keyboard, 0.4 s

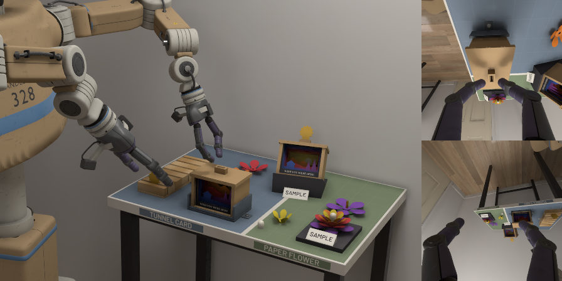R -110 541 1306, 54 77 34, -62 9 78, 102, tips 0 -60 146, 0 59 147. L 27 655 1717, 36 91 -19, 50 -2 87, 22, tips 0 20 146, 0 -19 146. Base. Camera 807, 1 34 94, 100 -3 0

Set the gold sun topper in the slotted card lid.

L> a82 f2 w43 i3 j6
